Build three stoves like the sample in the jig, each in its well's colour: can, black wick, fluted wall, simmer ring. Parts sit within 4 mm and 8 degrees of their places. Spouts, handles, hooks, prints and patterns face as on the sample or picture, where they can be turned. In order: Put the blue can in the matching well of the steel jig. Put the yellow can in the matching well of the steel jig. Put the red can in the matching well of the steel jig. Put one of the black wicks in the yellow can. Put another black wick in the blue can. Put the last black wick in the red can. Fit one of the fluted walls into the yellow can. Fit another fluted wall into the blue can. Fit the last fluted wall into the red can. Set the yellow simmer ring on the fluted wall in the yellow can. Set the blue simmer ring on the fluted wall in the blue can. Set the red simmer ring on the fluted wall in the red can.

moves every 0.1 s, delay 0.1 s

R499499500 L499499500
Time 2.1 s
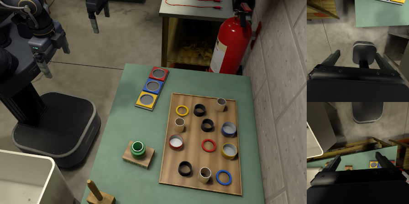C554 R413645396500600500528500596110e340561384 L437662475500600500472500404110e387562519

B501499503
B504495512
B508491525
B512486537
B516482548
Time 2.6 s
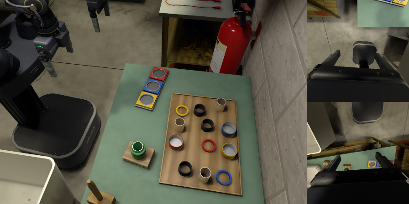C554 R419645398500600500522500598110e347561381 L438662478500600500479500402110e386562519

R499500500 B519479557
B521476566
B523474572
B526473577
B526472578
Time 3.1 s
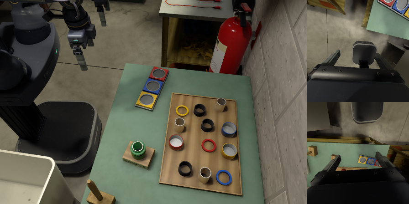C554 R439645406500600500500500600110e369561374 L440662488500600500500500400110e381562517

B527472580
B526472578
B524474573
B522475570
B520478562
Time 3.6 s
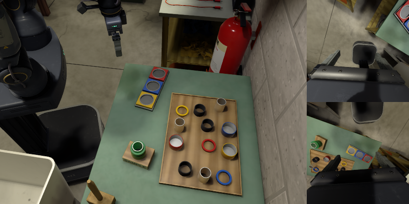C554 R463645424500600500470500595110e409561374 L439662503500600500530500405110e373562513

B517481553
B514485541
B510489530
B506493517
hold
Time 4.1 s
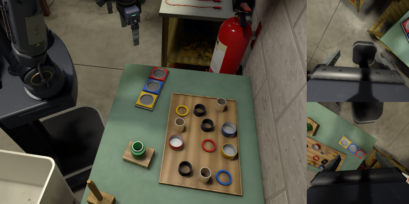C554 R472646435500600500457500590110e424561377 L438662510500600500543500410110e371562510

hold
hold
hold
hold
hold
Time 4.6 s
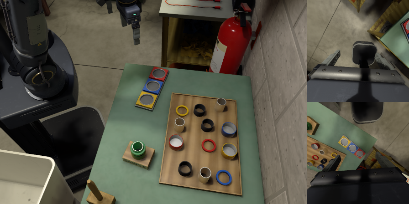C554 R472645435500600500457500590110e425561377 L437662510500600500543500410110e371562510

hold
R504502496500498500460
R510504492499495501460
R518508486499491502460
R525511482498487503462
R531514478498484503500
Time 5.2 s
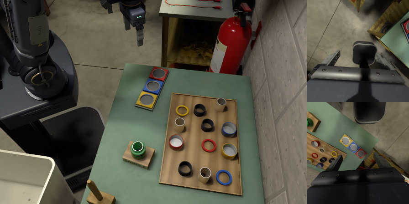C554 R477648431498600499449500586083e429562378 L437662510500600500543500410110e371562510

R533515477497482504500
R534516475496480504500
R534516475496480503500
R533515476496481502500
R534515477496481502500
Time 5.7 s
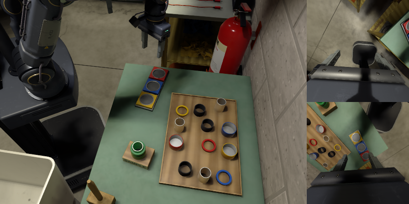C554 R495656418492599491423500564066e442569381 L437662510500600500543500410110e371562510

R535515476496480502500
R534515476496480502500
R533515477495481502500
R534515477495481501500
R534515477495481501500
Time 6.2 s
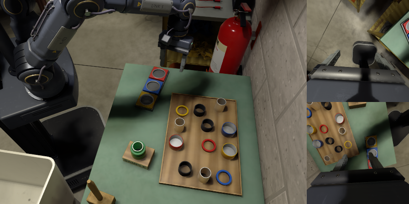C554 R514665406493598481406499533066e455579383 L437662510500600500543500410110e371562510

R534515476495481500500
R534515477495480500500
R534515477495480499500
R534516478495480499500
R533516478495481499500
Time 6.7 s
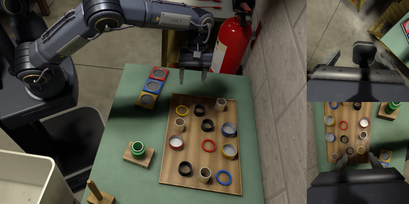C554 R532673393500596471400500498066e464590384 L437662510500600500543500410110e371562510

R533517478495481499500
R533517478495481498500
R532518479495481498500
R532518479495481497500
R532520479496481497500
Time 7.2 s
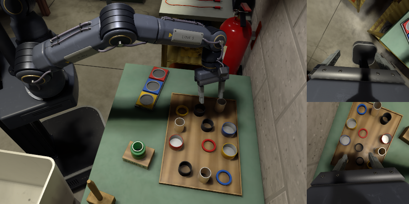C554 R549682383512593465406499467066e470600384 L437662510500600500543500410110e371562510

R531521480496481497500
R529523481496480497500
R527524483496480496500
R522522486497482496500
R515520490497484496500
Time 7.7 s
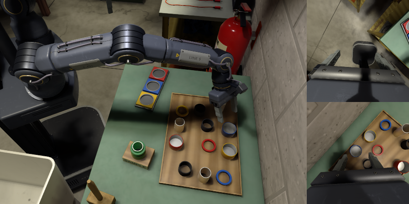C554 R565694372528589465423499436066e476613380 L437662510500600500543500410110e371562510

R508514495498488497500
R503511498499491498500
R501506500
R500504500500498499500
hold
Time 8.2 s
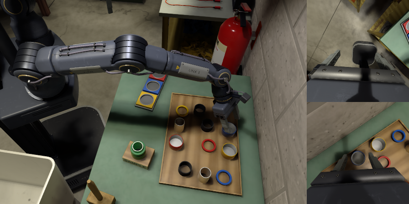C554 R570702369538587469437500422066e476618377 L437662510500600500543500410110e371562510

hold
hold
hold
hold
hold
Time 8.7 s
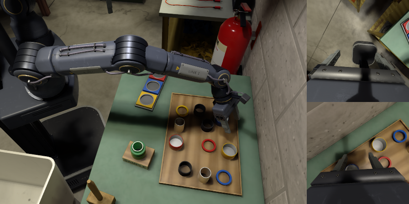C554 R570703369539587469438500422066e476618377 L437662510500600500543500410110e371562510

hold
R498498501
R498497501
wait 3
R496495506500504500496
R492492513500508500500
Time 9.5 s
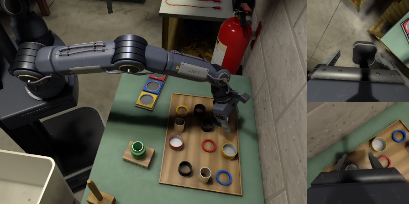C554 R570702369539587469438500422066e476617377 L437662510500600500543500410110e371562510

R488494525499512499500
R485500531499515500500
R487506527500517500500
R492509514500516500500
R495509506500512500500
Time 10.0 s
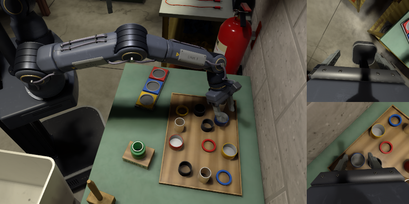C554 R565702381532586461422500437062e477616387 L437662510500600500543500410110e371562510

R498506502500507500500
hold
R498501500500501500500
hold
hold
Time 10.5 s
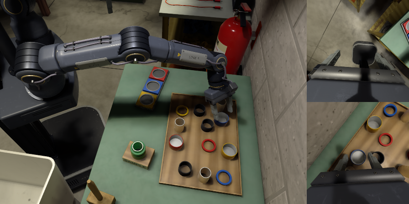C554 R564705382526586457415500448062e478621391 L437662510500600500543500410110e371562510

hold
R500506500
R500514500
R499517500
R499514500
R499508500
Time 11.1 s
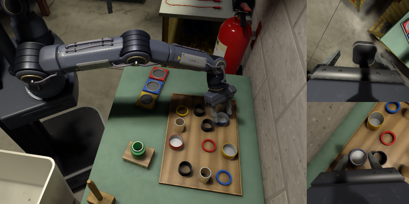C554 R564710382526586457415500448062e479626392 L437662510500600500543500410110e371562510

hold
hold
R499499500500500500489
hold
R498499500
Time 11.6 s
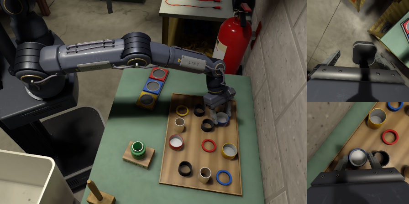C554 R564712382526586457415500448054e479627392 L437662510500600500543500410110e371562510

hold
R499497500
R499490500
R498479501
R495465503e496476496
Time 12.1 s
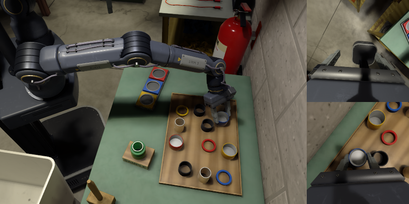C554 R564709382526586457415500448054e479624391 L437662510500600500543500410110e371562510

R490455506e493466496
R480456513e487457497
R469464519500501500500e484456500
R460477526
R455491528
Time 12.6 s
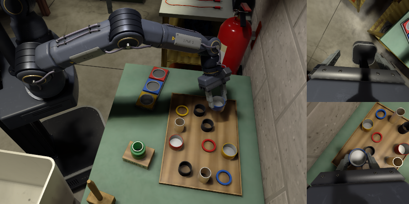C554 R555690388527586457414501448054e474606390 L437662510500600500543500410110e371562510

R452498531
R454499529500502500500
R453500530
R453500530
R453500530500501501500
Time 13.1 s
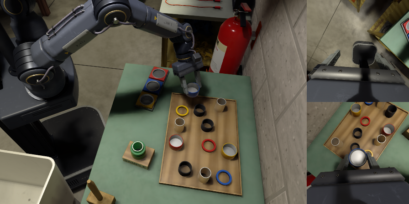C554 R528690406526586457414501449054e463589397 L437662510500600500543500410110e371562510

R453499530
R453499531500501501500
R453500530500501500500
R455505528500501500500
R456512528500501501500
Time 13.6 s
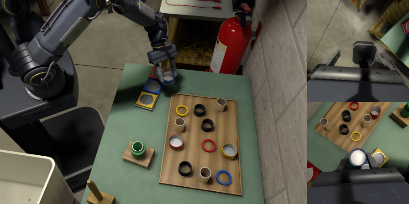C554 R507690421525586456413501451054e457583404 L437662510500600500543500410110e371562510

R465524522500501501500e504511522
R477533515
R487532507500501500500
R494523503
R498513501
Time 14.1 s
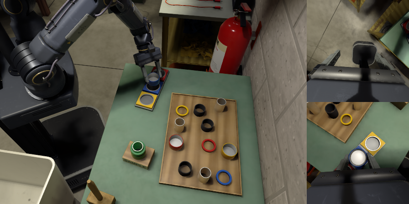C554 R493703429524586455412500452054e458588415 L437662510500600500543500410110e371562510

R499507499
hold
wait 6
R500500499
hold
hold
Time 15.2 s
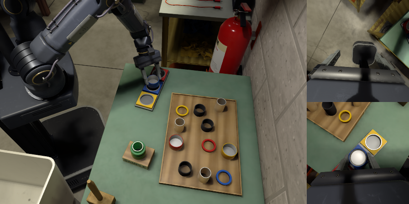C554 R493706429524586456412500452054e460590416 L437662510500600500543500410110e371562510

hold
R499503500
R499507499
R499510499
R499510499
R499508500
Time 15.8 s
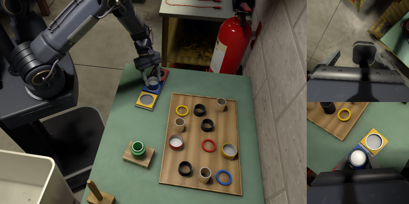C554 R493709429524586456412500452054e461592417 L437662510500600500543500410110e371562510

R499505500
R500503499
hold
hold
R499500500500500500512
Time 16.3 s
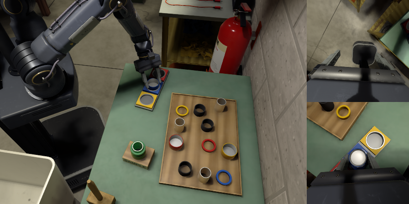C554 R493712429524586456412500452054e461594418 L437662510500600500543500410110e371562510

hold
hold
hold
hold
hold
R500494499
